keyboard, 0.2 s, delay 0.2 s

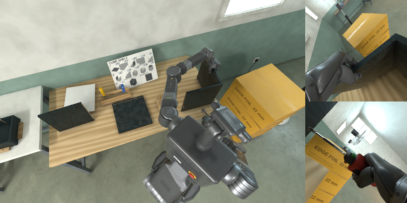R 596 1213 582, 71 67 21, 62 -74 26, 0, tips 15 37 119, 21 52 123, 5 44 119, -12 47 119, -28 66 109. L 470 1008 880, -4 100 -1, -98 -4 -20, 8, tips 15 -31 124, 22 -55 126, 6 -54 125, -12 -53 121, -27 -52 108. Base. Camera 2033, -1 86 51, 100 2 0

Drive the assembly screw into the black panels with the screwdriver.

L> d1 j1 x8
